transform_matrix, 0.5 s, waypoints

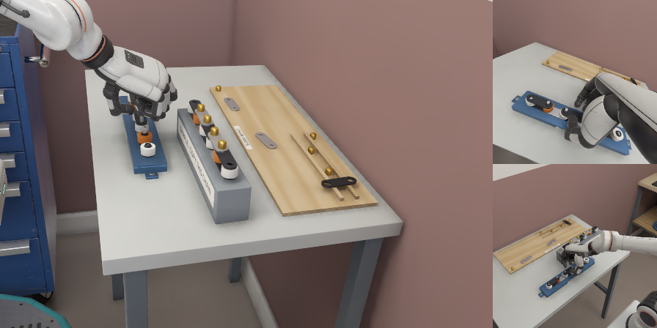R 483 101 897, 3 33 -94, 100 -2 2, 13, tips 24 42 155, 25 91 157, 8 62 104, -14 59 91, -31 56 84. Base. Camera 373 -928 1392, 28 81 -51, 96 -28 8
matrix: 0.009 1.000 0.026 0.483 0.945 -0.017 0.327 0.101 0.328 0.022 -0.945 0.897; gripper: 0.013; thumb: 0.024 0.042 0.155; index: 0.025 0.091 0.157; middle: 0.008 0.062 0.104; ring: -0.014 0.059 0.091; little: -0.031 0.056 0.084
base: 0.000 0.000 0.000

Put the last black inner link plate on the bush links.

matrix: 0.304 0.944 0.127 0.556 0.888 -0.329 0.322 0.040 0.346 0.015 -0.938 0.974; gripper: 0.012; thumb: 0.024 0.043 0.155; index: 0.025 0.089 0.156; middle: 0.008 0.062 0.106; ring: -0.014 0.058 0.093; little: -0.030 0.056 0.085
